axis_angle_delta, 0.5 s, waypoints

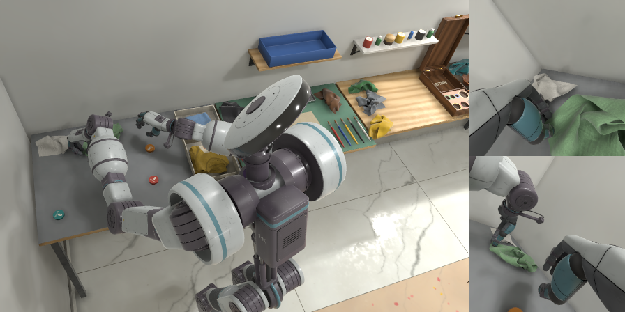R 786 3 99, 48 19 -86, 80 32 51, 30, tips 21 33 153, 30 83 154, 6 83 154. L 874 273 21, 0 0 -100, -68 -73 0, 12, tips 21 -40 153, 30 -73 155, 6 -70 155. Base. Camera -381 511 1531, 45 -42 -78, -58 -81 10

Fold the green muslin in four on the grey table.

right position: 0.1 0.0 0.0; thumb: 0.0 0.0 0.0; middle: 0.0 0.0 0.0
left position: 0.3 0.2 -0.2; rotation: 0.88 -0.48 -0.05 0.2; gripper: 0.0; thumb: 0.0 -0.9 0.0; index: 0.0 1.0 0.0; middle: 0.0 0.9 0.0
base: 0.0 0.0 0.0
